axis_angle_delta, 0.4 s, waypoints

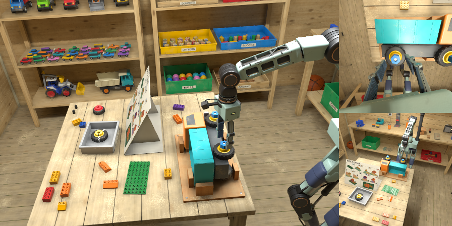R 598 68 220, 0 0 -100, 32 -95 0, 64. Base. Camera 776 1010 1015, 3 -82 -57, -100 0 -5

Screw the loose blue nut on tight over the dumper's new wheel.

position: 0.2 0.0 8.0; rotation: 0.13 -0.99 0.00 13.2; gripper: 12.0
base: 0.0 -0.1 0.0
